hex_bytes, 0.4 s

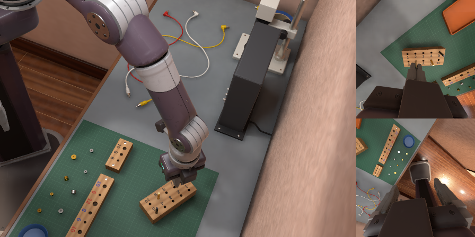R -330 707 402, 0 100 0, -92 0 -40, 94. L 80 924 411, 0 100 0, -92 0 -40, 5. Camera 1022, 7 84 54, 100 -9 0

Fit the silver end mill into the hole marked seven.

8008008008008008000007C280B882800800800FFB
